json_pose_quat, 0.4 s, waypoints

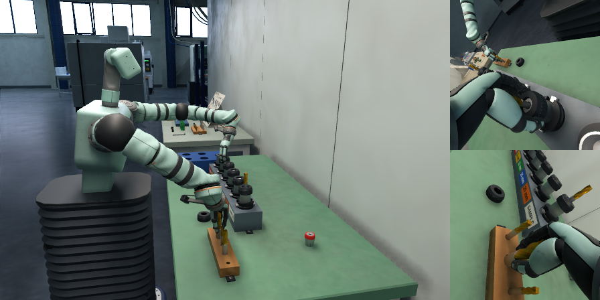R 409 -398 66, 1 0 -100, 61 79 0, 12, tips 13 24 104, 20 50 105, 5 48 106. L 528 107 139, 0 0 -100, 40 92 0, 43, tips 15 -10 104, 20 -67 105, 4 -66 105. Camera 239 -1313 576, 19 95 -26, 98 -20 1
{"right": {"position": [0.409, -0.398, 0.066], "rotation": [0.002, 0.323, 0.946, 0.002], "gripper": 0.012, "thumb": [0.013, 0.024, 0.104], "index": [0.020, 0.050, 0.105], "middle": [0.005, 0.048, 0.106]}, "left": {"position": [0.528, 0.107, 0.139], "rotation": [0.002, 0.204, 0.979, 0.000], "gripper": 0.043, "thumb": [0.015, -0.010, 0.104], "index": [0.020, -0.067, 0.105], "middle": [0.004, -0.066, 0.105]}}

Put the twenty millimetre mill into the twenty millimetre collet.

{"right": {"position": [0.410, -0.399, 0.083], "gripper": 0.000, "thumb": [0.015, 0.042, 0.098], "index": [0.019, 0.039, 0.101], "middle": [0.005, 0.038, 0.100]}, "left": {"position": [0.527, 0.108, 0.139], "rotation": [0.002, 0.207, 0.978, 0.002], "gripper": 0.029, "thumb": [0.009, -0.024, 0.102], "index": [0.019, -0.058, 0.104], "middle": [0.005, -0.059, 0.104]}}
